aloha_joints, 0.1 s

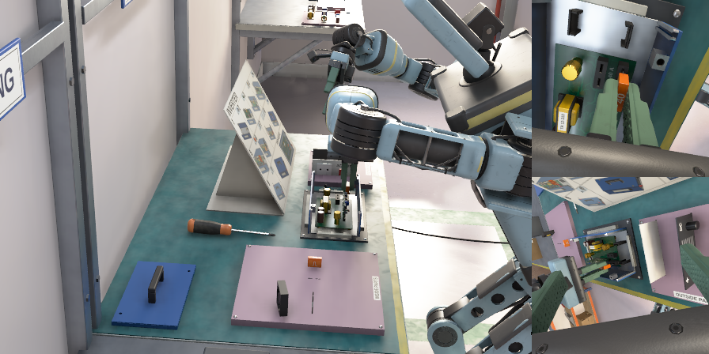R joints 64 70 -10 114 -65 80 42, 461 -304 177, 24 72 -65, 0 -67 -74, 110. L joints 132 7 -99 104 -82 80 6, 402 -43 50, 1 0 -100, -100 1 -1, 8. Torso joints 350. Base. Camera 482 1750 877, 6 -91 -41, -100 -8 3
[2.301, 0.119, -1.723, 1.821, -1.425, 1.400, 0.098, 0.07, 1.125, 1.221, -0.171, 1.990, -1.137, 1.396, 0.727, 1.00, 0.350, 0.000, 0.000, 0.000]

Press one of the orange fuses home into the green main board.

[2.290, 0.118, -1.732, 1.821, -1.438, 1.392, 0.099, 0.00, 1.126, 1.221, -0.171, 1.990, -1.137, 1.396, 0.727, 1.00, 0.350, 0.000, 0.000, 0.000]
